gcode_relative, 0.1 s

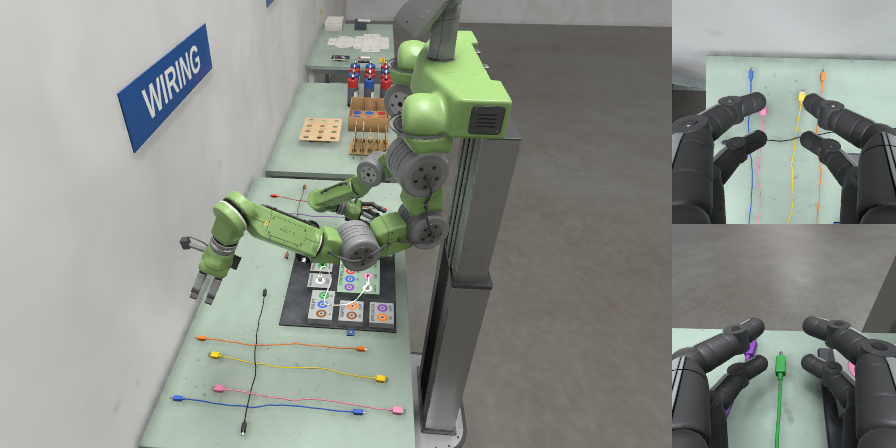R 130 -366 863, -95 -7 -31, -7 100 0, 30, tips 18 -23 147, 18 23 147, -18 23 147, -18 -23 147. L 567 335 1123, 41 0 -91, 0 -100 -1, 29, tips 18 23 147, 18 -23 147, -18 -23 147, -18 23 147. Base. Camera 186 1134 1925, 7 -80 -59, -100 -8 0

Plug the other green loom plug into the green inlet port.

T1 G91 G1 X-1.6 Y-2.7 Z-9.3 A0.0 B0.0 C0.0 S23.6
T1 M100 (thumb) 0.0 5.2 0.0
T1 M100 (index) 0.0 -5.1 0.0
T1 M100 (middle) 0.0 -5.1 0.0
T1 M100 (ring) 0.0 5.1 0.0
